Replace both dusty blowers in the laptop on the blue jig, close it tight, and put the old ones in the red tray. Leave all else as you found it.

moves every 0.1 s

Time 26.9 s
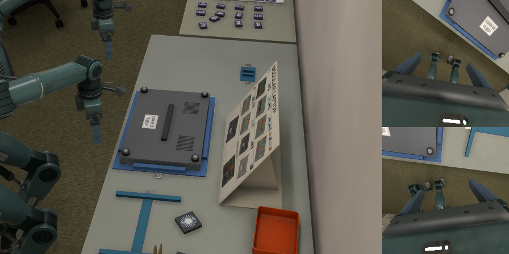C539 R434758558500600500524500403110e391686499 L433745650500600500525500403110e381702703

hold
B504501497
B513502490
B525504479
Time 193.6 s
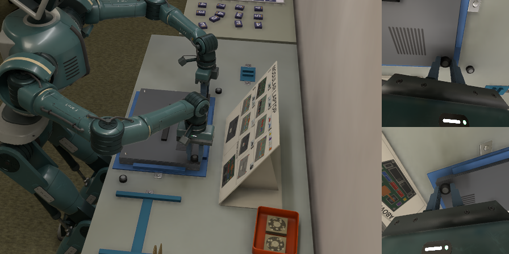C539 R508794566500600500404500529024e449731521 L518794652500600500539500592024e471735710

R500500500500561499500 L500500499500561500500e502494498
R500500500500561499500 L500500499500561500500
R500500500500561499500e501497500 L500500499500561500500
R500500500500560499500 L500500498500561500500
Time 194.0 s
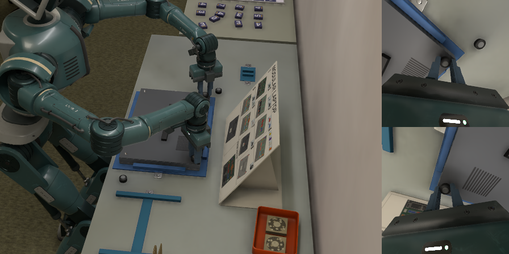C539 R508794566500600500464500593024e449731521 L519794652500600500596500526024e471733710

R500500500500560499500 L500500498500561500500
R500500500500561500500 L499500498500561500500
R500500500500561500500 L499500498500561501500
R500500500500560500500 L499500498500560501500
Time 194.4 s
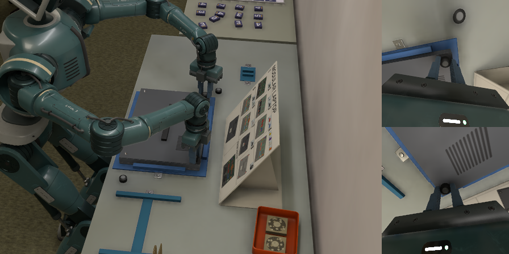C539 R508794566500600500551500586024e449732520 L519794652500600500581500441024e472733710

R500500500500560500500 L499500498500560500500
R500500500500560500500 L499500499500561500500e501494499
R500500500500561500500 L498500499500562501500
R500500500500561500500 L498500499500561501500
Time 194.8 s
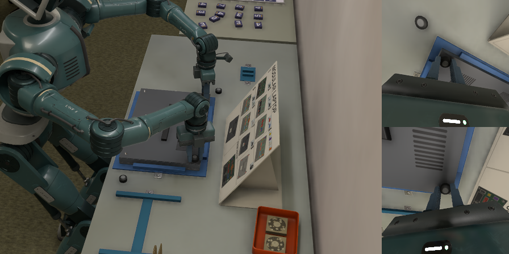C539 R508794566500600500599500515024e449732520 L519794652500600500504500400024e472731710

R500500500500561500500 L498500499501561501500
R500500500500556500500 L498500499501556501500
R500500500500536500500 L499500500500536501500
L499500500500515500500
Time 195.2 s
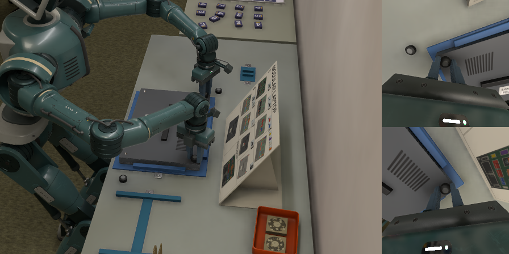C539 R508794566500600500583500444024e449733520 L519794652500600500436500423024e472731710

hold
R500500500500502500500
hold
hold
R500500500500502500514 L499500500500502501514
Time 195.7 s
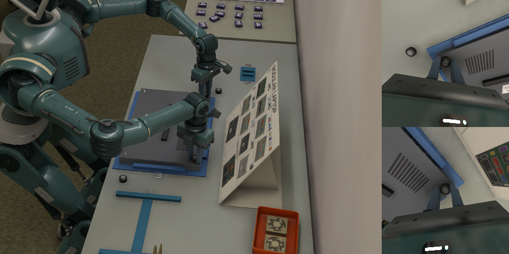C539 R508794566500600500582500442024e449733520 L519794652500600500434501425024e472731710

R500500500500499500500 L499500500500499501500
R500500500500478500500 L500500500500478500500
R500500500500454500500 L500500500500454500500
R500500500500442500500 L500500500500442500500
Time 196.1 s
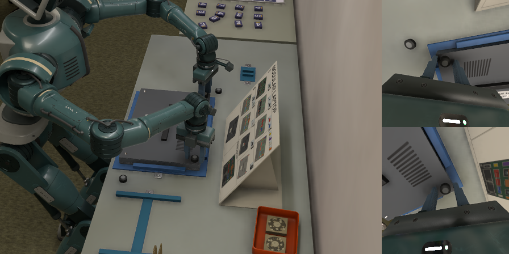C539 R508794566500600500596500472038e449733520 L518794652500600500461500408038e472732710

R500500500499440500500 L500500500500439500500
R500500500499440500500 L500500500500440499500
R500500500500440500500 L500500500500440499500
R500500500500439500500 L501500500500439500500
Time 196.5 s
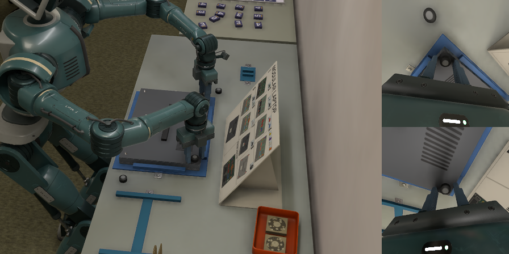C539 R508794566500600500582500557038e449733521 L518794652500600500548500412038e472733710

R500500500500439500500 L501500500500439500500
R500500500500440500500e501495500 L500500500500440500500e500499500
R500500500500440500500 L499500500500440500500
R500500500500440500500 L500500500500440500500
